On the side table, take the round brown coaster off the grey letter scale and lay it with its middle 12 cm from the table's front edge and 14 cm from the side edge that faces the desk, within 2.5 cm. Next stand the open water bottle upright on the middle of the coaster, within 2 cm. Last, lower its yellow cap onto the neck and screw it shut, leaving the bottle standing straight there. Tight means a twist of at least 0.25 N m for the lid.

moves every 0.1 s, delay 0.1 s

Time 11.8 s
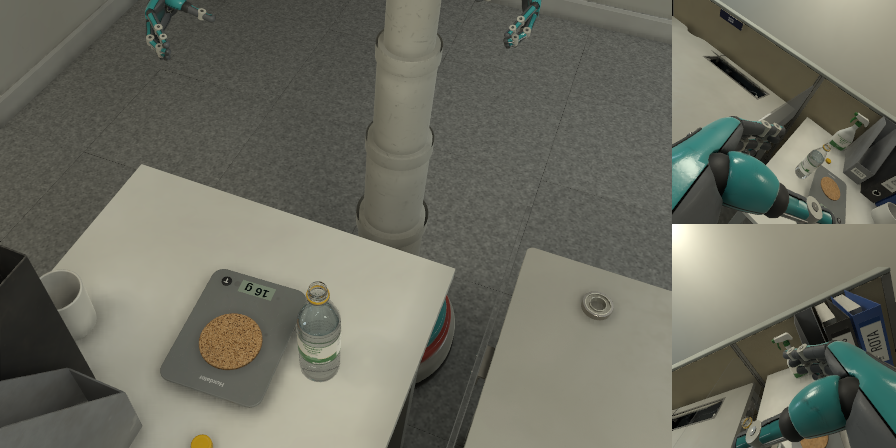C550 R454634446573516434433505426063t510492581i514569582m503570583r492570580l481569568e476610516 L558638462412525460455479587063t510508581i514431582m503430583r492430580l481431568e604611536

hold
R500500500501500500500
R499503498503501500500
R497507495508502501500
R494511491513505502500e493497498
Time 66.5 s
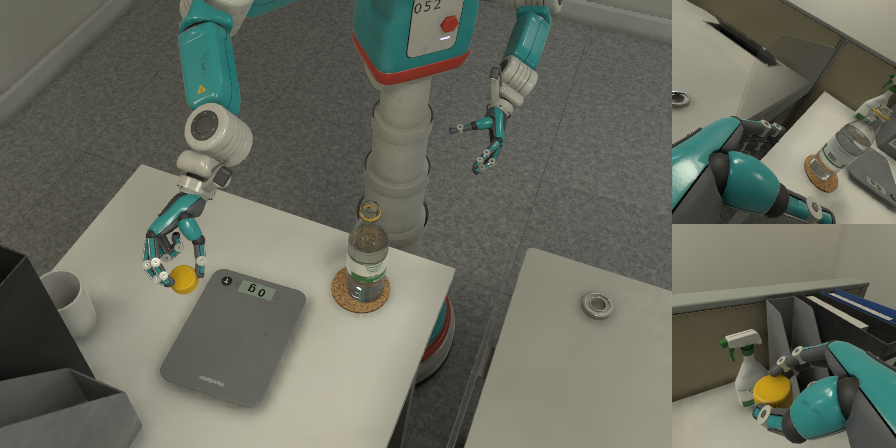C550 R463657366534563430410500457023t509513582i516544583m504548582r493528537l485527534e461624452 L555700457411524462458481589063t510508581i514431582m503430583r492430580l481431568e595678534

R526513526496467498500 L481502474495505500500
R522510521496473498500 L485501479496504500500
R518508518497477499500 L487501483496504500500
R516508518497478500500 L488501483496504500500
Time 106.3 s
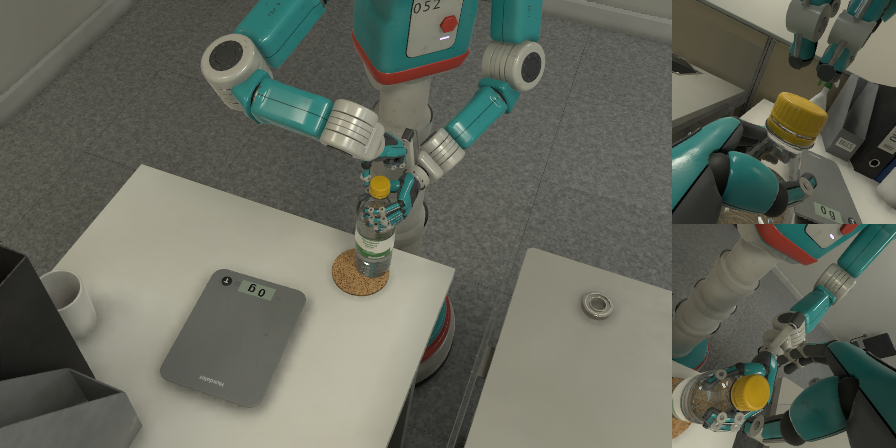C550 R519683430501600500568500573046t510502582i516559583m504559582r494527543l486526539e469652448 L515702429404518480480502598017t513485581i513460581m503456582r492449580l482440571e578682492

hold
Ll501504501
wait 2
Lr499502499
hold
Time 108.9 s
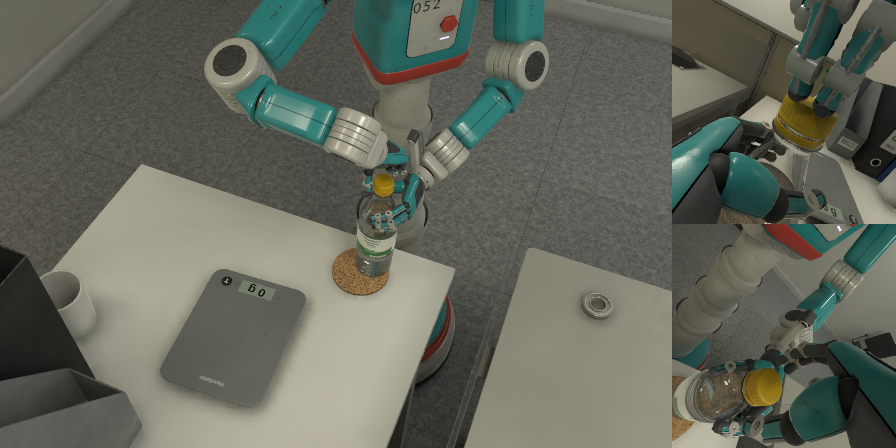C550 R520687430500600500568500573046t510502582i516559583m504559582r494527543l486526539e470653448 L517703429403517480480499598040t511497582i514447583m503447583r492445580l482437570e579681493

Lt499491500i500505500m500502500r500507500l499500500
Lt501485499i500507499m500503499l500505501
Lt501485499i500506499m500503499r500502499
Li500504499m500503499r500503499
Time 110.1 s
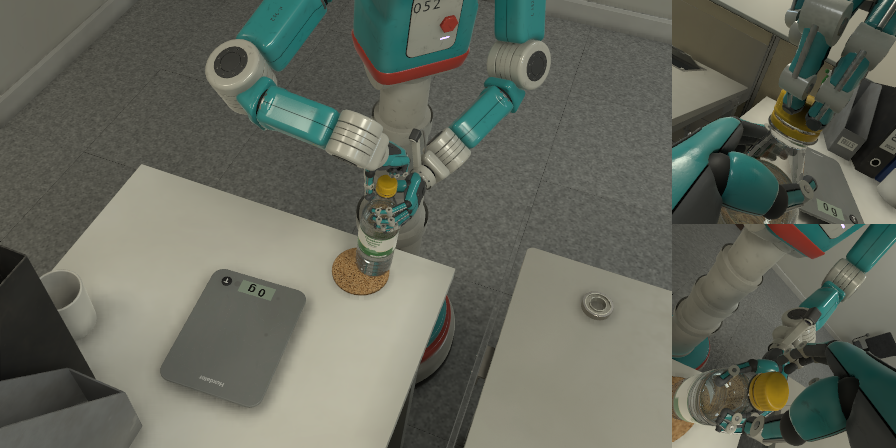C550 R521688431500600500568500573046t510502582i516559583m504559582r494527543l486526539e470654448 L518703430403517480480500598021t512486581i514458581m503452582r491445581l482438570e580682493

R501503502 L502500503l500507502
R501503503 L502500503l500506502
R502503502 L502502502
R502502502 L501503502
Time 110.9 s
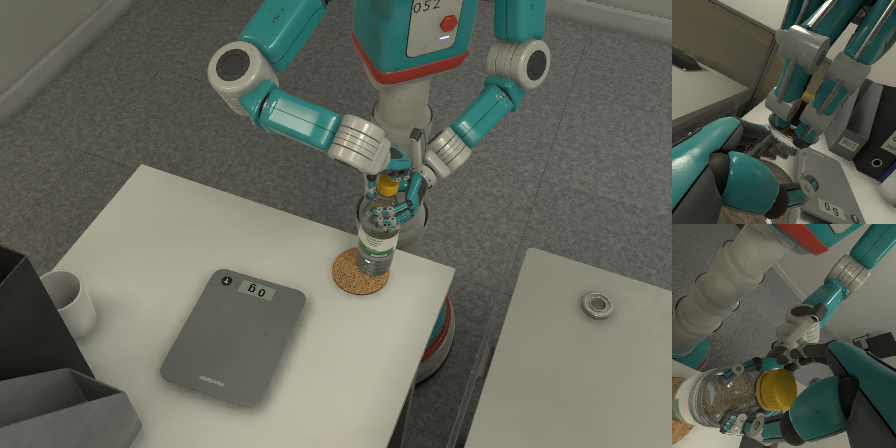C550 R521691432500600500568500573046t510502582i516559583m504559582r494527543l486526539e471655449 L518703430404517480479500598022t513487581i514458581m503452582r492445580l483438571e580682494

Lt498484496i500504499
Lt499474491i500510497m500507498r500505500l499507502
L501502502t500470487i500512495m500509497r500506500
Li499512495
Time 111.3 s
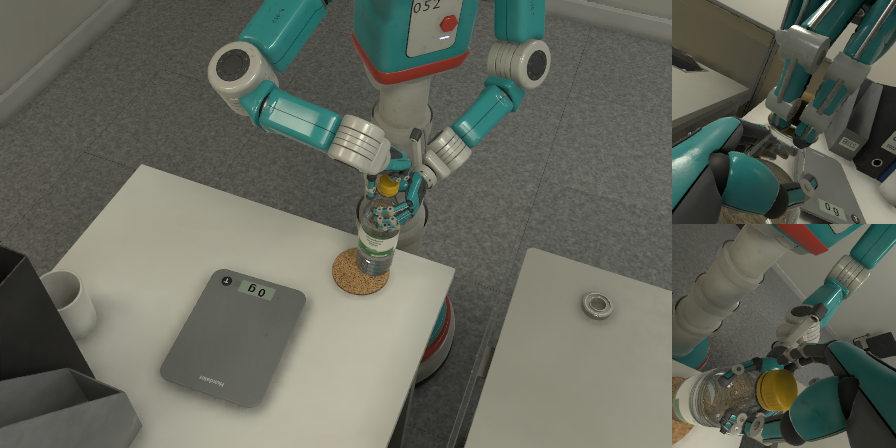C550 R521691431500600500568500573046t510502582i516559583m504559582r494527543l486526539e471655449 L518703430404517480479500598020t513485581i514459581m503453582r492445580l483438571e580682494

Lt499472488r500507499l499508502
Lt498473489i499511496
Ll499509502
Lt498474489
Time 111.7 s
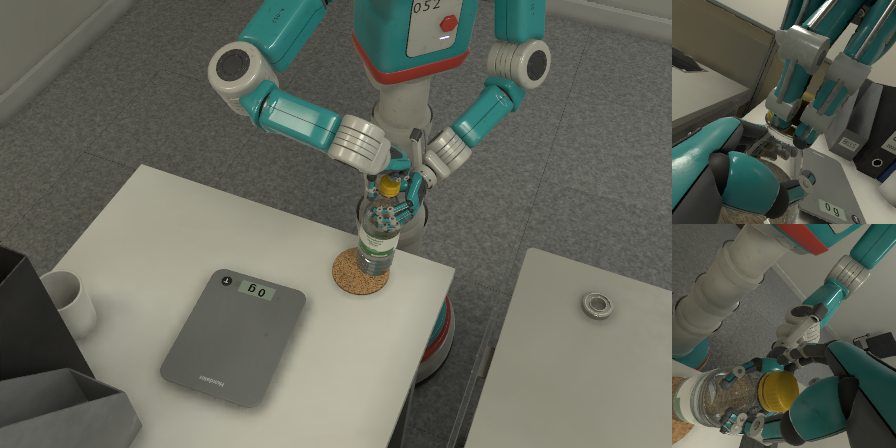C550 R521691431500600500568500573046t510502582i516559583m504559582r494527543l486526539e471655449 L518703430404517480479500598017t514484580i514459581m503454582r492445580l482438570e580682494

hold
hold
R500499502 L499502503
R499499503 L497502504
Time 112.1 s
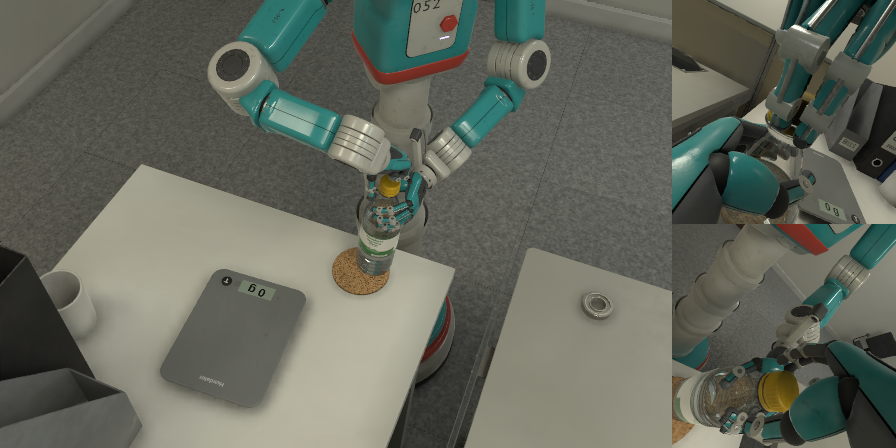C550 R521691431500600500568500573046t510502582i516559583m504559582r494527543l486526539e471655449 L518703430404517480479500598017t514484580i515460581m503454582r492445580l483439570e580682494

R498500504 L496502505
R498500503 L496502505
R498499503 L496502505t497474489r500507499l499510502
R499499503 L496502504
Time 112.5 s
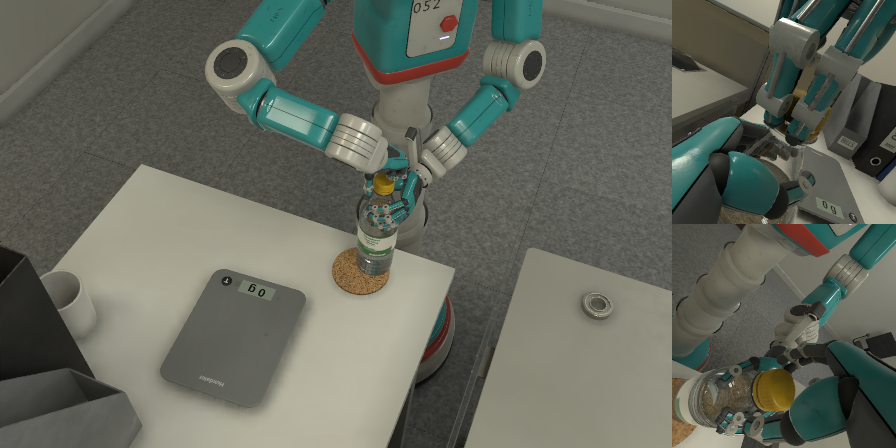C550 R520691432500600500568500573046t510502582i516559583m504559582r494527543l486526539e470655449 L516703431404518480479501598017t513484580i515460581m503454582r492445580l483438570e579682495

hold
hold
Li499509497l497511503
hold
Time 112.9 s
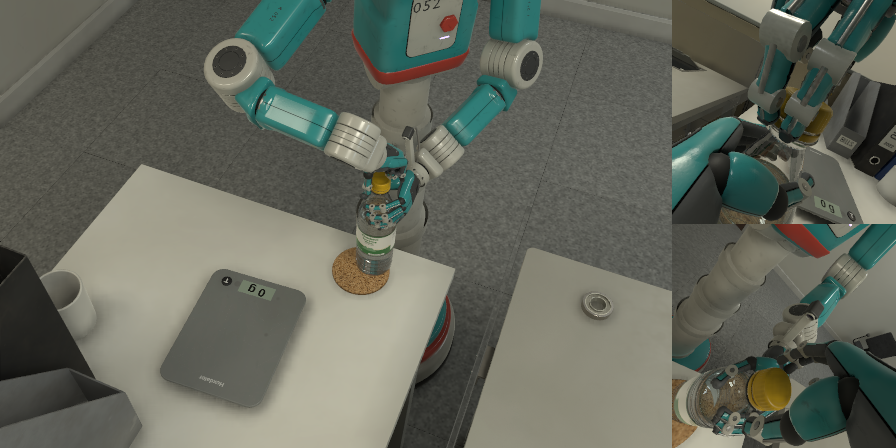C550 R520691433500600500568500573046t510502582i516559583m504559582r494527543l486526539e469654449 L515703431404518480479501598017t512484580i515460581m503455582r492446580l484438570e578683495

hold
hold
hold
hold
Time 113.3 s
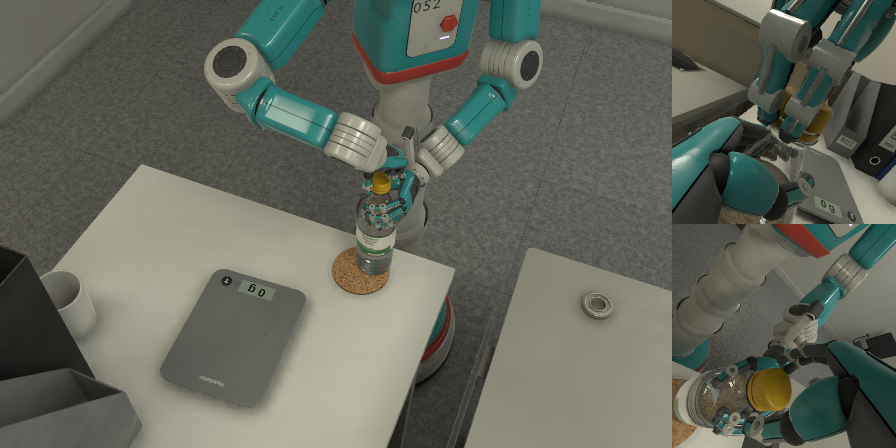C550 R520691433500600500568500573046t510502582i516559583m504559582r494527543l486526539e469654449 L516703431404518480479501598017t512484580i514460581m503455582r492446580l483438570e578683495

hold
hold
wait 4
Lt499474490l497510503
hold
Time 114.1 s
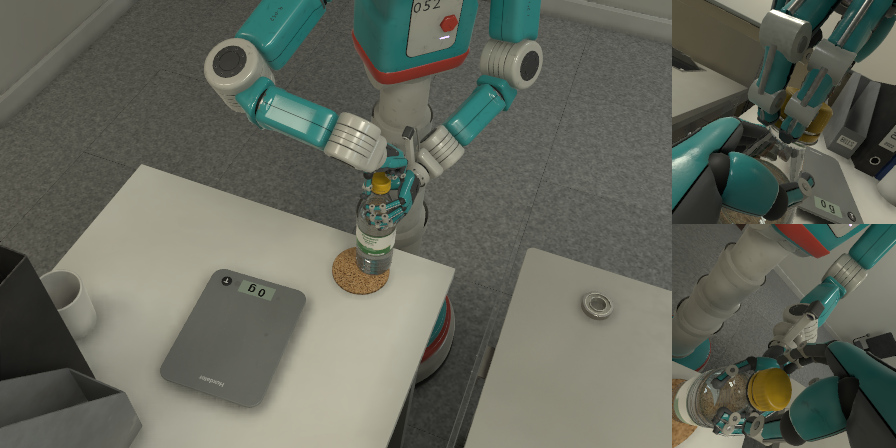C550 R520691433500600500568500573046t510502582i516559583m504559582r494527543l486526539e469654449 L516703431404518479479501598017t512484580i514460581m503455582r492446580l483438570e578683495

hold
hold
hold
hold
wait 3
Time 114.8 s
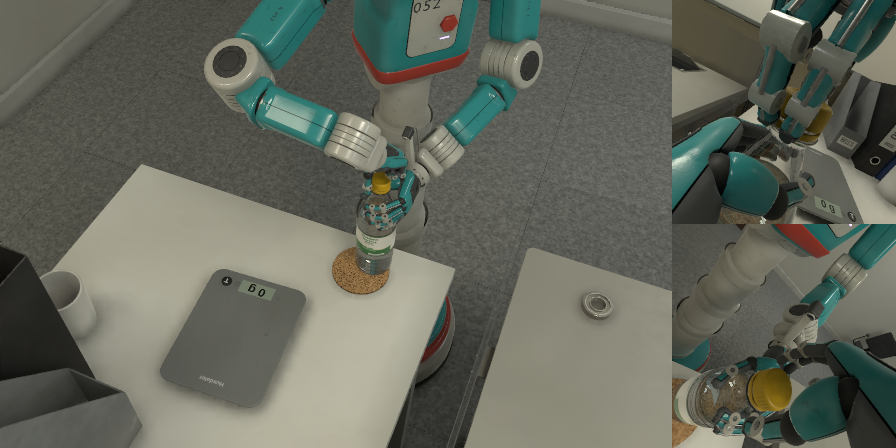C550 R520691433500600500568500573046t510502582i516559583m504559582r494527543l486526539e469654449 L516703431404518479479501598017t512484580i514460581m503455582r492446580l483438570e578683495

hold
hold
hold
hold
Lm500507496l496510503
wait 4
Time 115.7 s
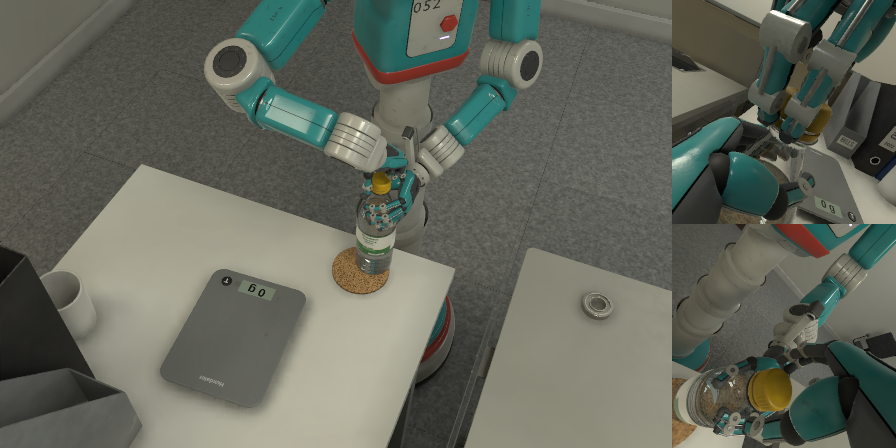C550 R520691433500600500568500573046t510502582i516559583m504559582r494527543l486526539e469654449 L516703431404518479479501598017t512484580i514460581m503455581r492446580l482438570e578683495

hold
hold
hold
hold
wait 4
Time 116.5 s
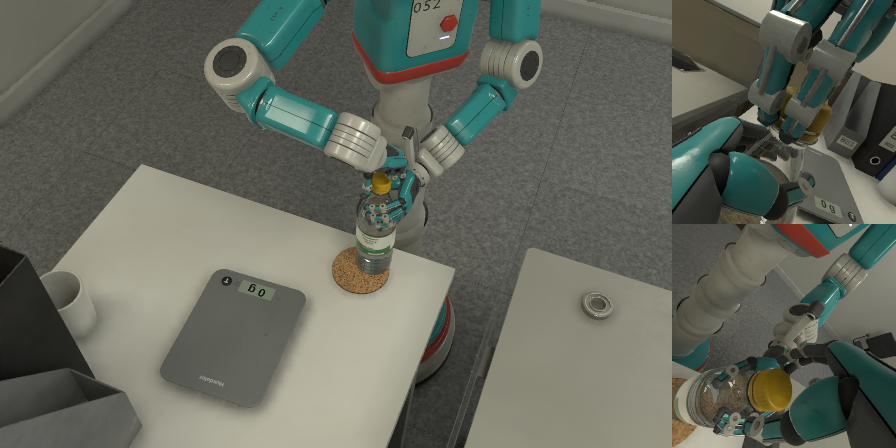C550 R520691433500600500568500573046t510502582i516559583m504559582r494527543l486526539e469654449 L516703431404518479479501598017t512484580i514460581m503455581r492446580l482438570e578683495

hold
hold
Lm500508497l498510503
hold
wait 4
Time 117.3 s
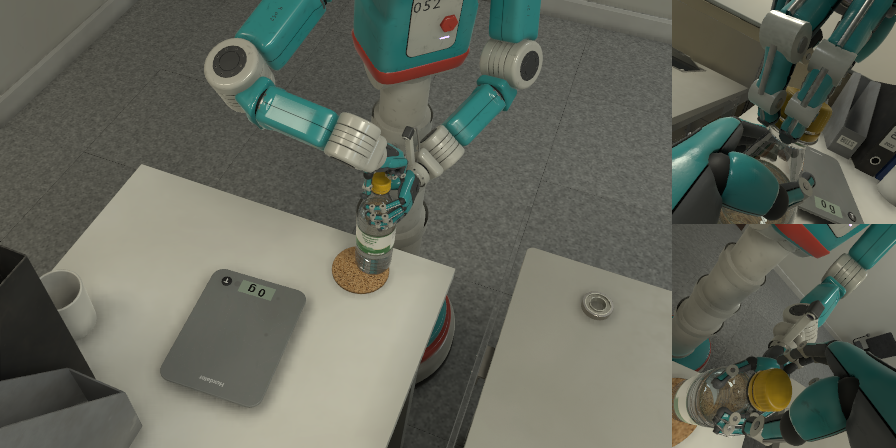C550 R520691433500600500568500573046t510502582i516559583m504559582r494527543l486526539e469654449 L516703431404518479479501598017t513485580i514460581m503455582r492446580l482438570e578683495

hold
hold
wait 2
Lt497474490l498510503
Rt500509499i500489500m500489500
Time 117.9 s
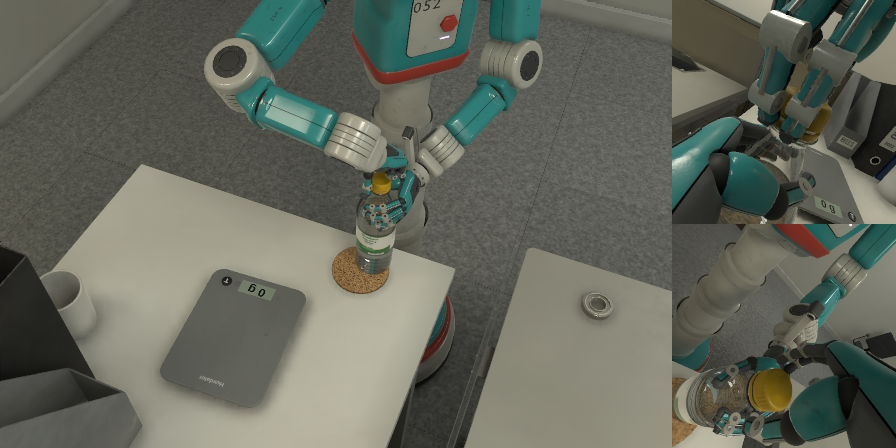C550 R520691433500600500568500573046t510502582i516559583m504559582r494527543l486526539e469654449 L516703431404518479479501598017t513485580i514460581m504455582r492446580l482438570e578683495

R501498502t500510499i500488500m500488500
Rt500510500i500488500m500488500
Rt500510500i500495500m500495500
Rt501500500i500499500m500499500
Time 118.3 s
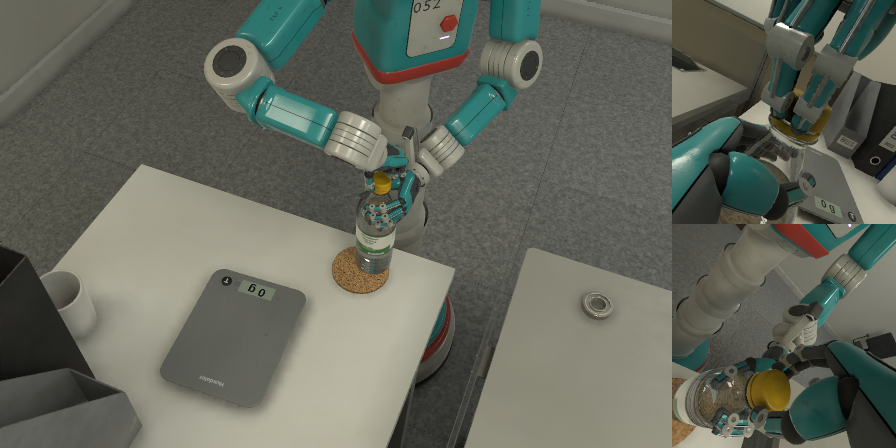C550 R520690433500600500568500573028t510511582i516548583m504549583r494527543l486526539e469654449 L516703431404518479479501598017t513485580i514460581m504455582r492446580l483437570e578683495

Rt501514497i499493498m500493497r500500499
Rt503528489i498485495m499485493r500500498l500500498
Rt504537481i497480492m499480490
Rm499481491r499500498
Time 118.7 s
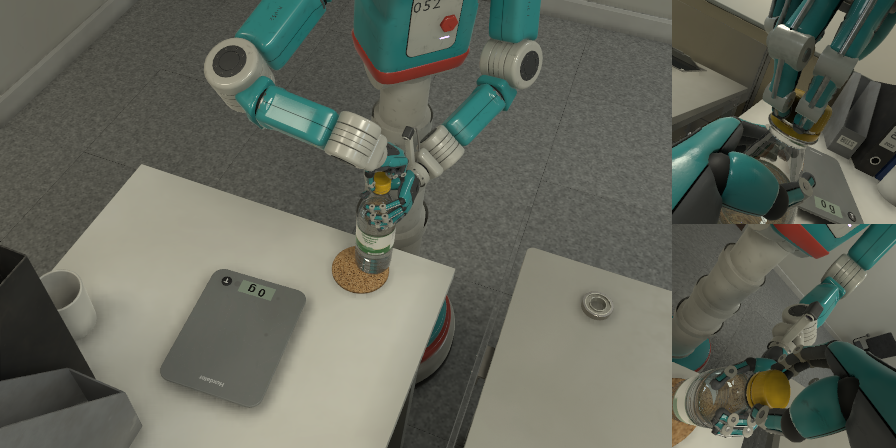C550 R520690433500600500568500573025t510512582i516547583m504548582r494527543l486526539e469654449 L516703431404518479479501598017t513485580i514460581m504455582r492446580l482437570e578683495

Rt504536481i498479492m500479491l501500498
R501499502500504500500r500500498
R501499501500511500500 Lt496474491l498509503
R501499501500517500500
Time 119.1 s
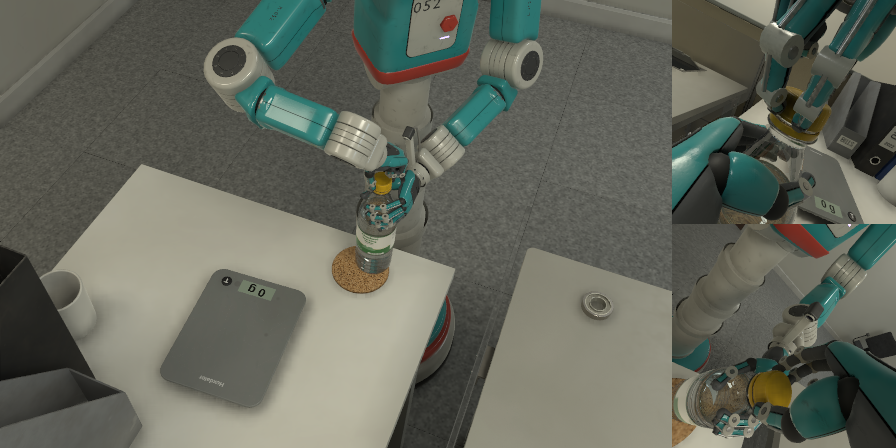C550 R520690433500600500569500572023t510513582i515546583m500546583r493527540l486526536e469654450 L516703431404518480479500598016t513485580i514461581m503456581r492446580l482437570e578683495

R500500501500519500500t505537480m502480490r500500498l500500498
R500500501500519500500
R501499501499517500500t507536481i498481493
R501499501500512501500t508534483i497482493m498480490r500501499l500501500
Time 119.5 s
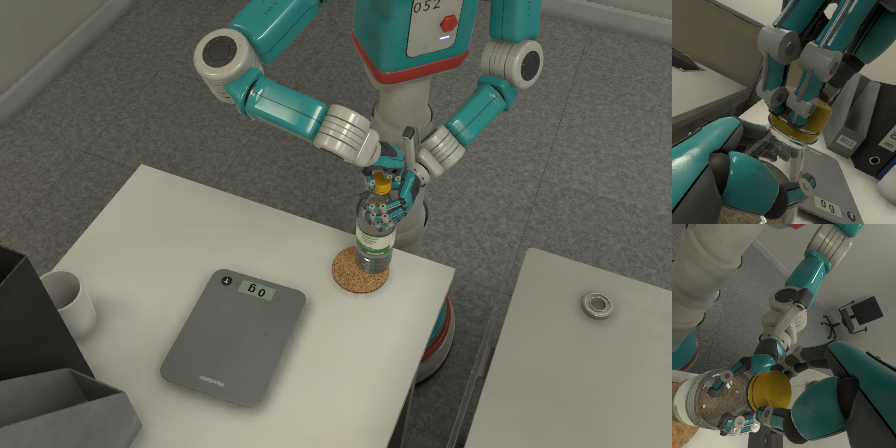C550 R520690433500600500585500552023t506513582i516545583m505548583r494527538l486526534e465652453 L516703431404518480480500598017t512485581i514461581m503456582r492446580l482436570e578683495

R501500501500506500500t510532485i496484494m497481491l500501500 Lt496475491i499508497m500506497
Rt511529488i494488495m496484493
Rt513527489i496488496m497483493
Rt513529488i496486495r499501499
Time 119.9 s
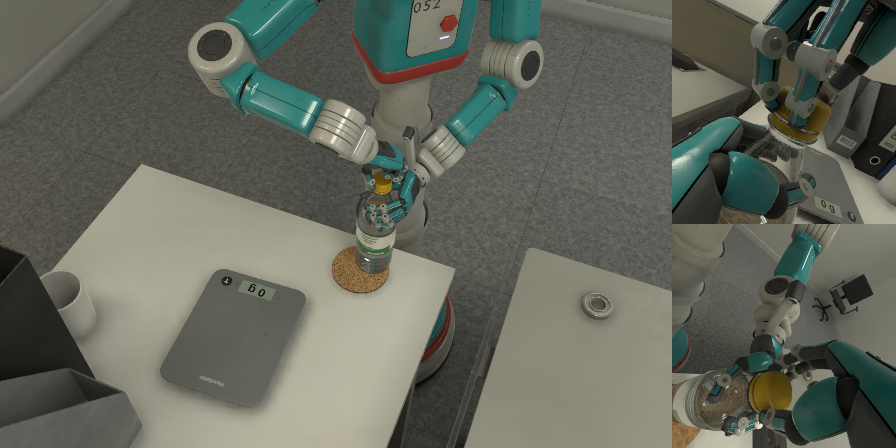C550 R520690433500600500590500543023t504513582i517545582m502547583r494528537l486527534e463651454 L516703431404518480480500598017t512485581i514461581m504456581r492447580l482436570e578683495

R500499501500501501500t513533484i497483494m501482492
R500499501500505501500t512535482i496482493m500480491
R501499500500509500500t512536481i496481492
R501499500499511500500t512535482
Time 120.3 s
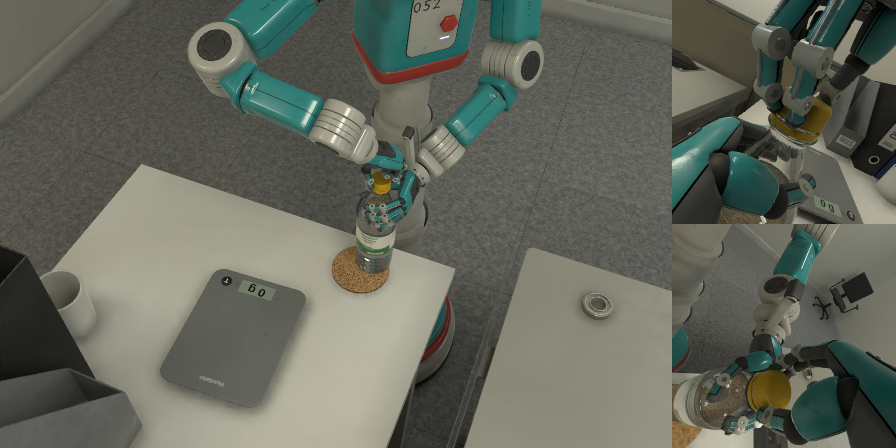C550 R520690433499600500591501540023t506513582i517545583m506548583r493528537l486527534e463651454 L515703431404518480480500598017t512485581i514461581m504456581r492447580l482436570e578683495

R501499501499510500500t513533484i496483493m496481491
R500499502500507500500t514528489i492486495m495483493
Rt515526489m496484493
Rt516527489i494486495
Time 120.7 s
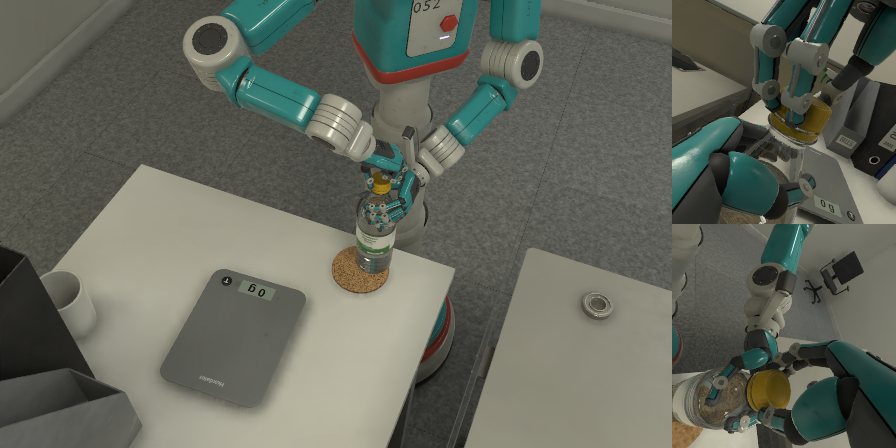C550 R520690433500600500596500528022t505514581i520544582m505548583r493528537l486527534e462649455 L516703431404518480480500598017t512485581i514461581m504456581r492447580l482436570e578683495

hold
Rt516528488i495485494
Rt516530487i495484494m498483493
hold
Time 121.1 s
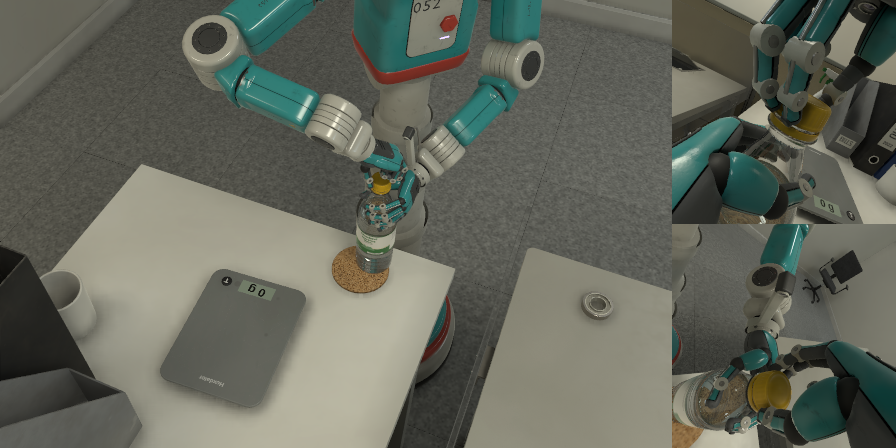C550 R520690433500600501596500528023t505513582i518545583m505548583r493528537l486527534e461649455 L516703431404518480480500598017t512485581i514461581m504456581r492447580l482436570e578682495

Rt516531485i496483493m499482492
Rt516532485i497483493
Rt516533484i496482493
hold
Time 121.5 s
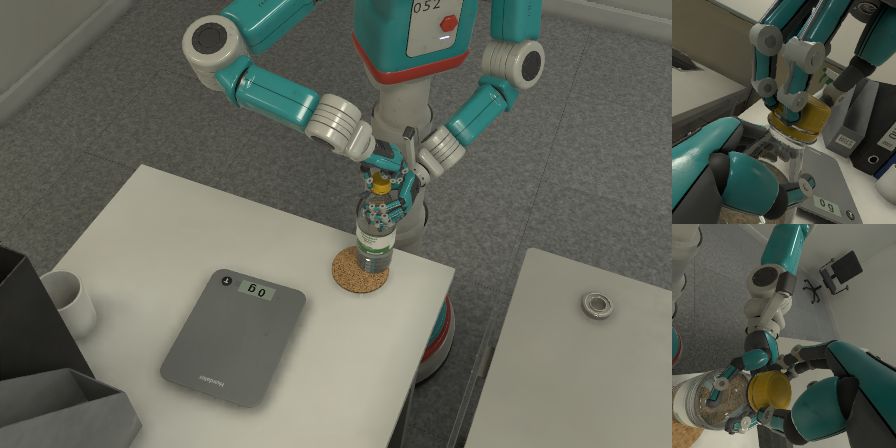C550 R520690433500600500596500528023t506513582i518545583m503547583r493528537l486527534e461649455 L516703431404518481480500598017t512485581i514461581m504456581r492447580l482436570e578682494

R501500500499503500500
R500500500499506500500t515535482i500481493m500481491
R500499501500506500500t514538478i502480492m500481490
R500499501500505501500i501479492
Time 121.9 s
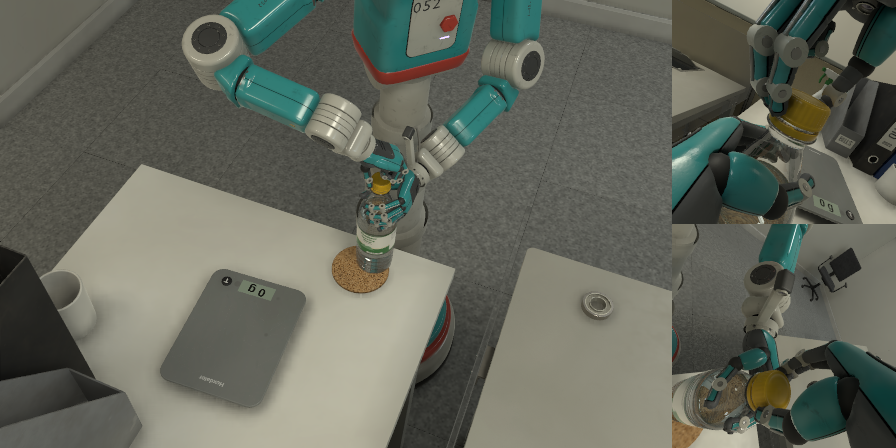C550 R520690433500600500597500526024t507513582i512547583m502546583r493528537l486527534e461649455 L515703431404518481480500598016t512485581i514461581m504456581r492447580l482436570e578682494

Ri497477489m502484492
R500499502500502500500t512535481 Lt497474492i500505498m500504498r499504499
Rt511532484i493477490m502487494
Ri495477490m505491496 Lt497475493i500503499m500503498
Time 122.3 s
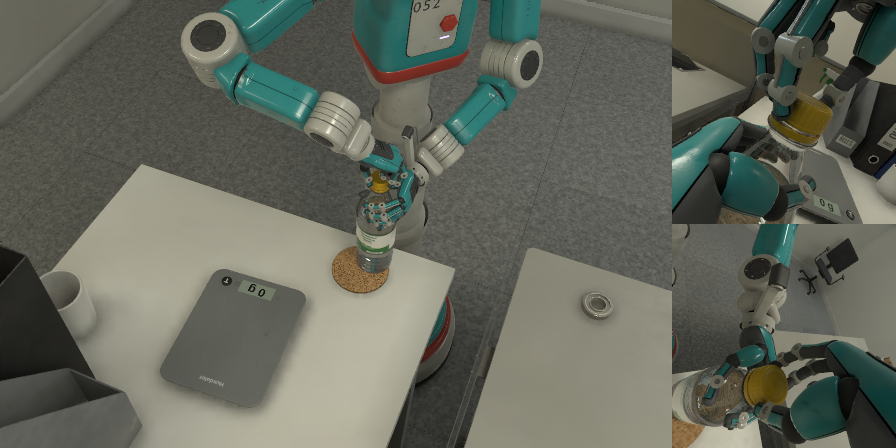C550 R520690432499600500598501522021t510514582i518548583m499542581r493528537l486527534e461648456 L515703432404518480480500598017t511486581i514462580m504457581r492448580l483436570e578683495

Rt511533483m504489495
Rt505517495i499488497m500495498 Lt497472491l498509503
Rt498500500i498500500m497499500 Lt498469488i499504498
Rt499498500i499502500m497502500 Lt499468488
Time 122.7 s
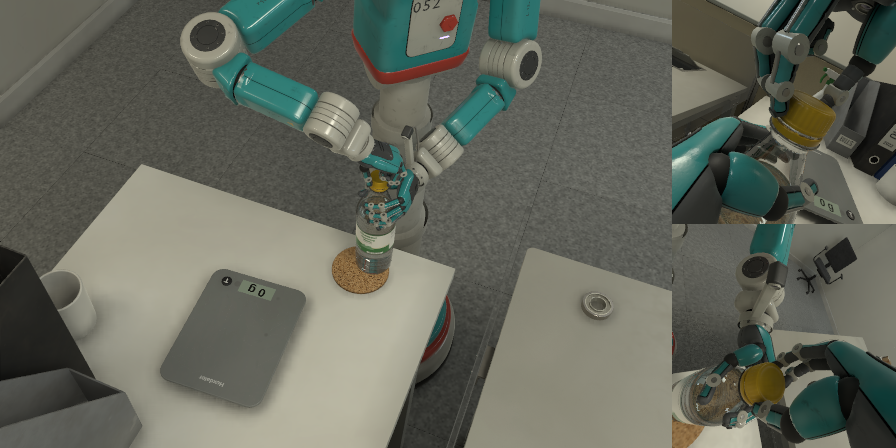C550 R520690432500600500598500521021t511514582i518548583m502543582r493528537l486527534e461648456 L515703432404518480479500598018t511488581i514463580m504457581r492448580l483437570e577683495

Rt500496500i500504500m498504500 Li499505498m499504498
R501500502t502489499i500511499m499512500r500499501l500500501 Lt498471490i500506498m499505498
Rt502490500i499509500m501514500r500499502l500498502
Rt501495500i499504500m503510500r500499505l500499503 Ll498511503
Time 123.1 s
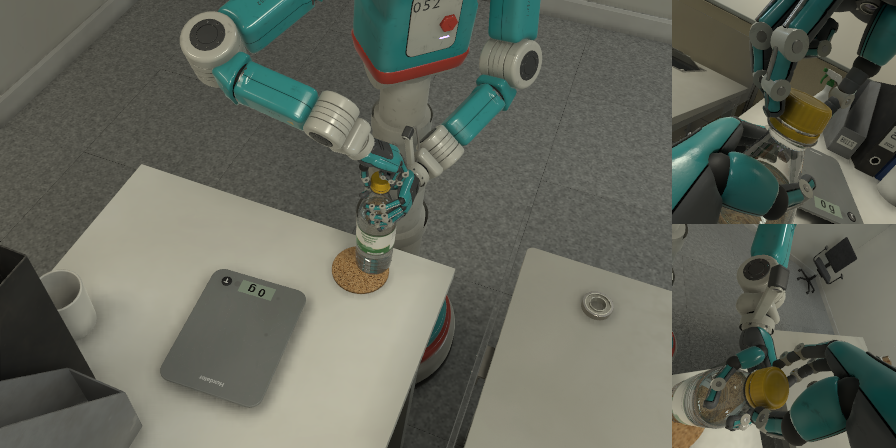C550 R520690433500600500598500521033t509508582i517554583m499549582r493528537l486527534e461648456 L515703431404518479479501598017t512486581i514462580m503456581r491447580l482436570e578683495

Rm504503500 Lt498472490m500506497
Rt500502501m504500501r500500502 Lt497473490
Rt500501500r500500501l500500501 Ll497510503
Rt500501500r500500501 Lt497474491i499506498r500506499
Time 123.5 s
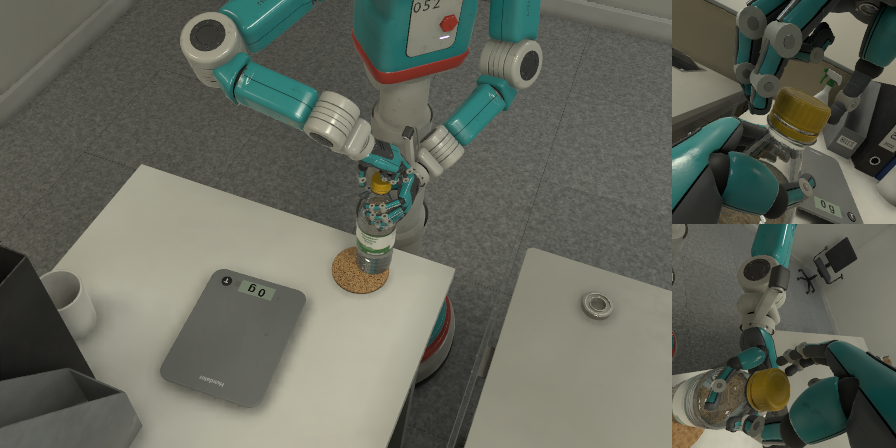C550 R520690433500600500598500521044t510503582i516558583m503558582r493527542l486526537e461648456 L515703431404518479479501598016t512485581i514461580m503456581r491447580l483437570e578683495

Rl500500501
Rr500500501
Rt500507500i500494500m500493500r500499501l501500502
R500499503t500512500i500489500m500488500l501500501
R500499504t500512500i500490500m500488500r500500501
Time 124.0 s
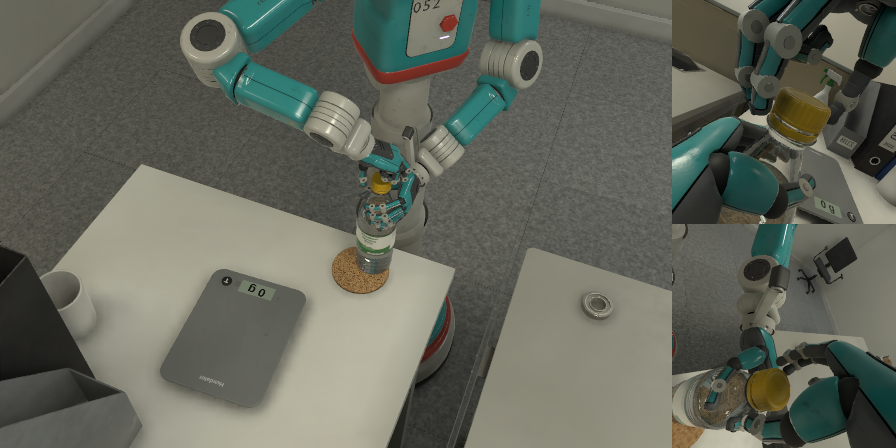C550 R520690433500600500598500521041t510506582i516557583m504556583r493527543l486526539e461648456 L515703431404518479479501598016t512485581i514461581m503456581r491447580l482437570e578683495

Rt500510500i500491500m500494500
Rt500498500i500495500m500499499
R500500502t502516496i499491498m500490496r500500499
Rt504531486i498484494m500482492r500500498l500500498
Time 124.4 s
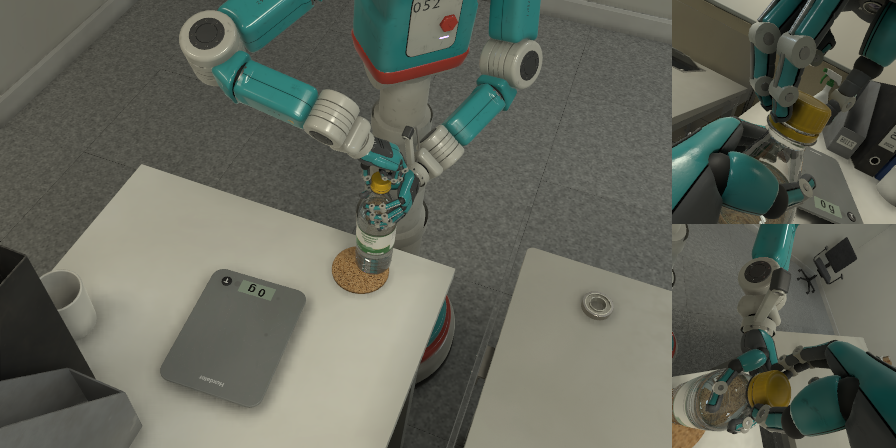C550 R520690433500600500598500521027t510512583i516548584m504549584r493527544l486526539e460648456 L515703431404518479479501598017t512485581i514461581m503456581r491447580l482437570e578683495

Rt504532486
R501499501500502500500t503529488i498486495m499484494r500500498
R501499501500509500500r500500498l501500498 Lm500505498r501505500
R501499502500515500500
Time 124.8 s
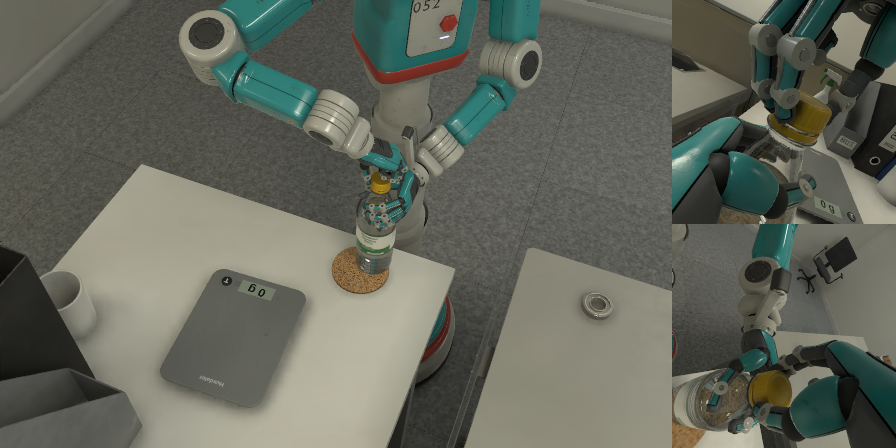C550 R520690433500600500598500520024t510513582i516546583m506548583r493527542l486526537e460648456 L515703431404518479479501598017t512485581i514461581m503456581r491447580l482437570e577683495

R501500502500518500500r500500498
R501500501500518500500t507530486i498486495m499482492l500500498
R501499501500516500500t509534483i498484494m499480491r500500498
R501499501500511500500t511536479i497483493m498478489
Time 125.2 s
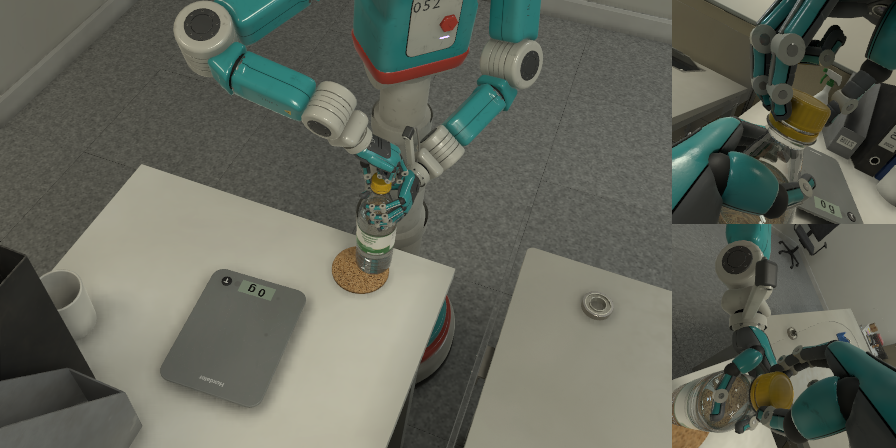C550 R520690434500600501600500497023t505514582i516545583m505549583r493526539l486526535e458645458 L516703431404518480479501598016t512485581i514461581m503456581r492447580l482437570e578683495

R500499501499506500500t512538478i497482493m496477489r500501499l500501499
Rt513538478r500501499 Lt496475491r500505499l498509503
Rt514537478m497477488
Rt514535480i495486494m498478489r500501499
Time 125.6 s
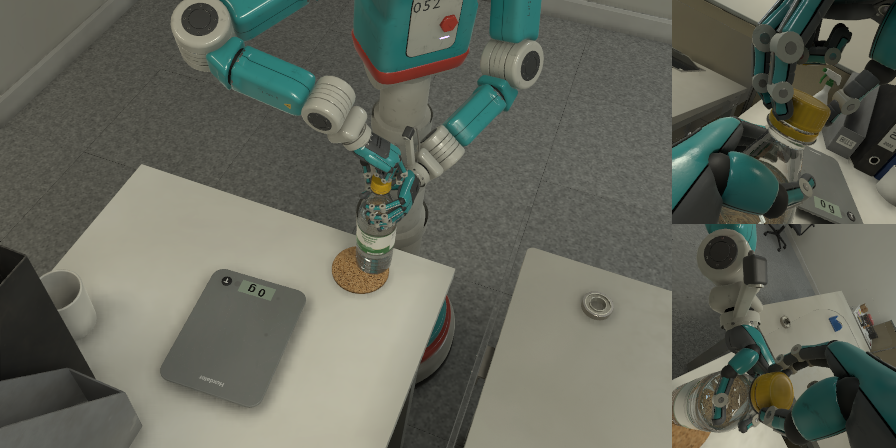C550 R520690433500600500599500486022t504514581i519543582m505549583r493527538l486527534e457643458 L515703431404518480480501598016t512485581i514461581m503456581r492447580l482437570e578683495

R501499501t514534482m499479490l500501500
R501499501500503501500i494486494
R501499501500507501500t514535480i495484493
R501499501500508500500t513537478i495481492m506482492 Li500505498
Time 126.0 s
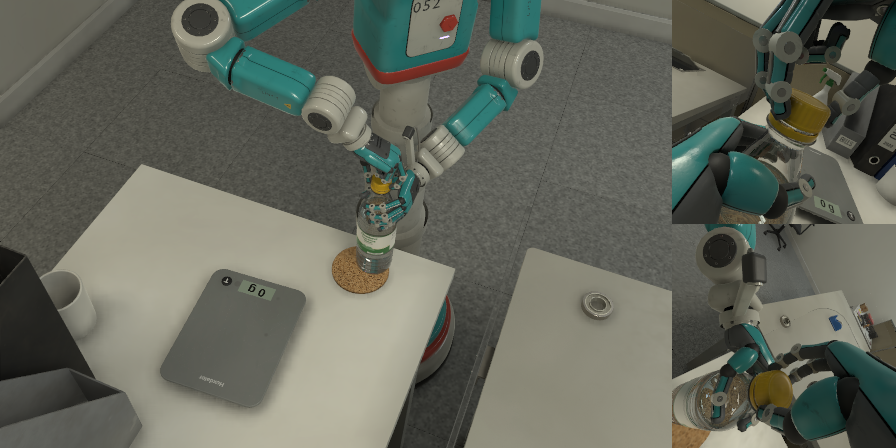C550 R520690433499600500599501485021t507514582i518545582m498546582r494528537l486528534e457644458 L516703431404518480480501598016t511485581i514461581m503456581r492447580l482436570e578683495

R501499501500508499500t513538476i495480491m505482491 Lt497476492m500504498
R501499501500506499500t508537477i493480491m503479490
Rt507537478m497478489 Li499504499
Ri495480491
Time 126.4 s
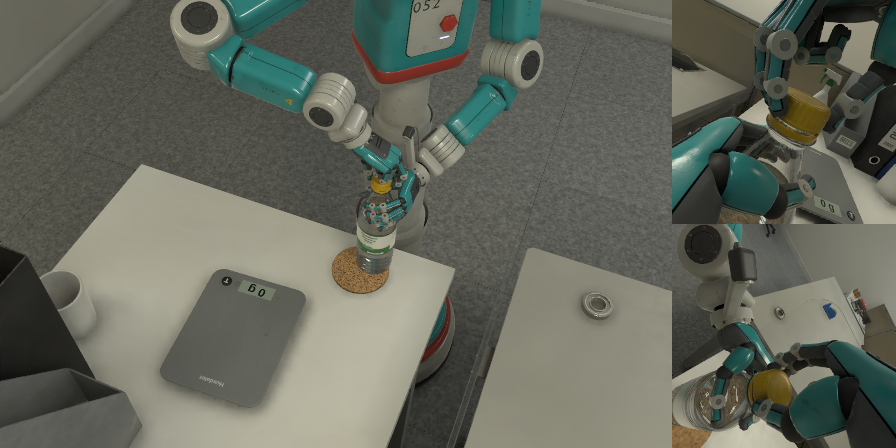C550 R521690433500600500597500475022t511514582i518545582m504548583r494528537l486528534e457643459 L516703431404518480480501598016t511485581i514462580m503456581r492447580l482436570e578683495

R500499501500501501500t510537477 Lt497475491i499505498
Li500507498
R500499501500501500500 Lt497476492l498510503
hold
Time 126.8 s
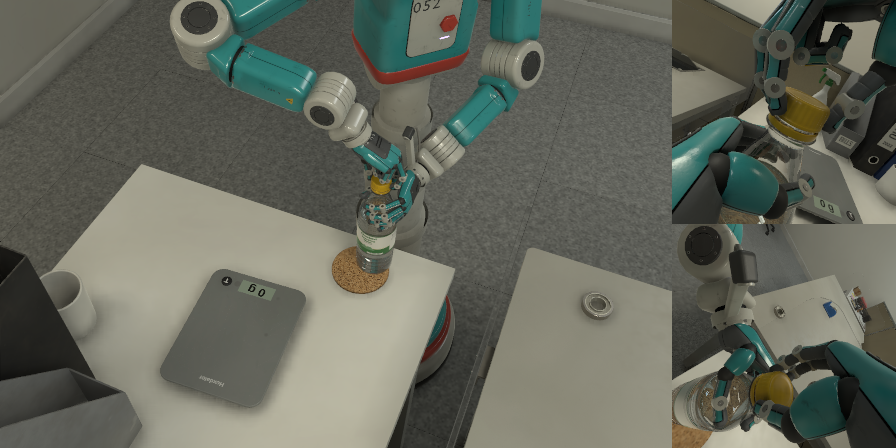C550 R521690433499600500597501475022t511514582i516545582m501548583r494528537l486528534e457643459 L515703431404518480480501598016t511485581i514461581m503456581r492447580l482436570e578682494

hold
Rt506528488i497486495m502483493 Lt497477493i499505498r499505499l498508503
Rt502509498i499496499m501495499 Lt497478493l498509503
Rt500499500i500501500m500501500
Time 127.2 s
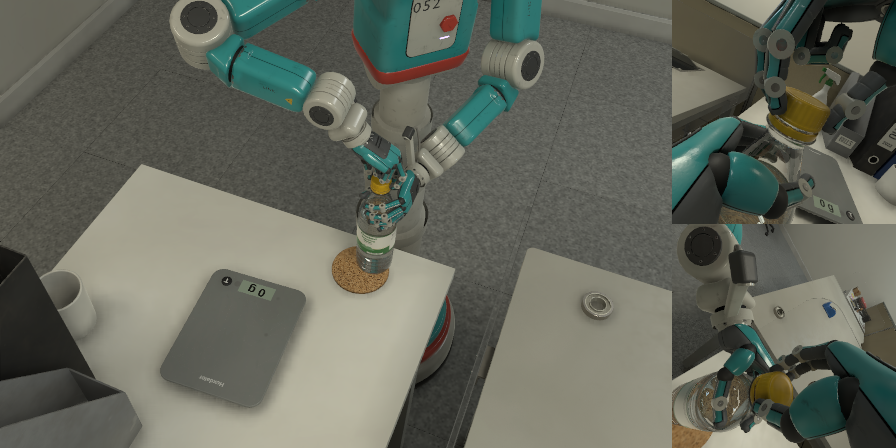C550 R521690433500600500597500475022t511514582i516545582m502548583r494528537l486528534e457643459 L515703431404518480480501598016t511485581i514461581m503456581r492447580l482436570e578682494

Rt501497500i500503500m499503500 Ll498511503
Rt501495500i499505500m499505500 Lt497477493i500506498
Rt500490499i499511500m501510499r500498502l500500502 Lt497476492i500507498
Rt499493500i499510500m502505500r500499504l500499503 Lt497475491m500505497l497510503
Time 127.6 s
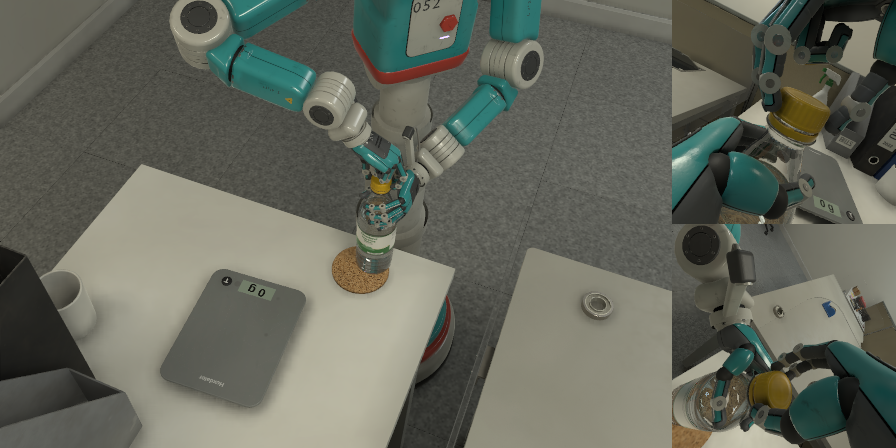C550 R521690433500600500597500474029t511511582i517549583m501552583r494528537l486528534e457643459 L515703431404518480480501598016t512485581i514461581m503456581r491447580l482438570e578683495

Rt499497500i499505500r500499503l501498503
Rt499501500i499500500m502498500r500500502l500499503 Lt497476492i499505498
Rr500500501l500500501 Lm500504498
Rt500501500i500499500r500500501l500500501
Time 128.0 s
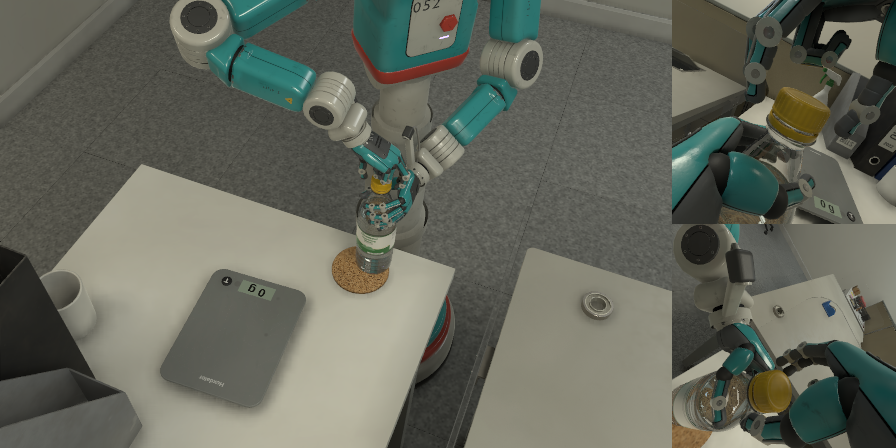C550 R521690433500600500597500474042t510505582i516557583m503557583r494526541l486526537e457643459 L515703431404518480479501598016t512485581i514461581m503456581r491447580l482438570e578683495

Rr500500501l500500501 Lt497475491i500506498m500505498
Rr500500501 Lt498473490i500507497r501506499
Rr500500501
Rr500500502l501499501
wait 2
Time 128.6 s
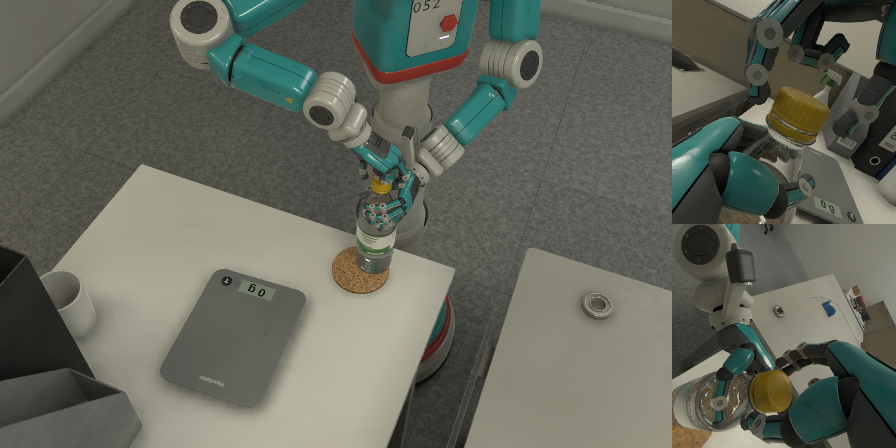C550 R521690433500600500597500474040t510506582i516556583m504556583r494526543l486526539e457643459 L516703431404518479479501598016t512485581i514462580m503456581r492447580l482438570e578683495

Ll498510503e497501503
hold
hold
Rt500509500i500492500m500491500 L500500502t498481495i500504499m500504499r500504500l500505502
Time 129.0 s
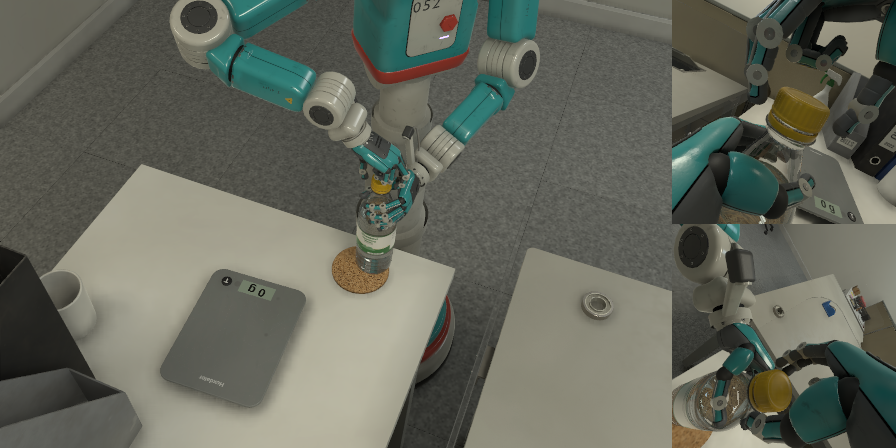C550 R521690433500600500597500474040t510506582i516556583m504556583r494526544l486525540e457643459 L515703431404518479479501598016t512485581i514462580m503456581r492447580l482437570e577683496

R501499500t500513500i500488500m500488500 L501499501t499496500i500501500m500501500r500501500l500502501
R501499500i500488500m500489500 L501499501t500501500i500499500m500498500r500499500l500499500
Rt500506499i500499499m500497498r500500499 Lt500503500i500497500m500496500r500496500l499498500
Rt502520494i499495498m499492496r500500498l500500499 Lt500505500i500491501m500492500r500493500l499497499
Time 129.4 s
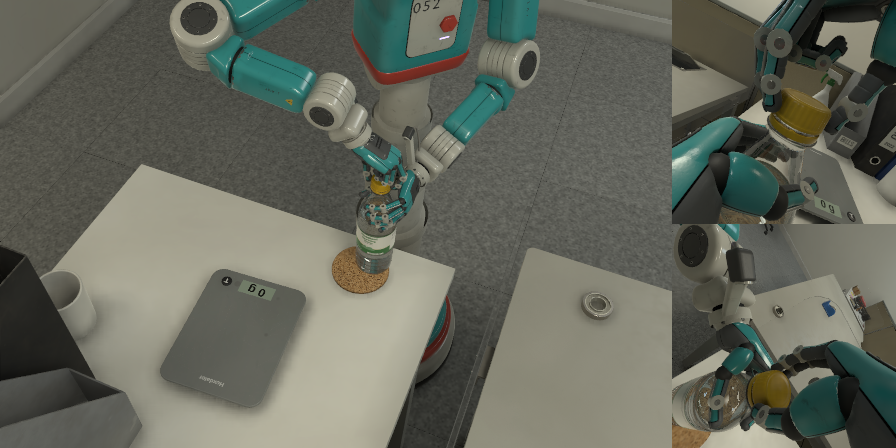C550 R521690433500600501597500474026t510512582i516547583m504549584r494526544l486525540e457643459 L516703431404518480479500598021t512488581i514460581m503455582r492446580l482434569e577683496

Rt503532486i498489496m499487493l500500498 Lt499519500i500475503m500479501r500485500l499496498
Rt503532485i498487496m499485493r500500498 L500499502t498522498i500477502m500479501
Rt503533484i498483495m500481492r500500498l501500498 Lt498514498i500482499
L500499502t499504499r500497500
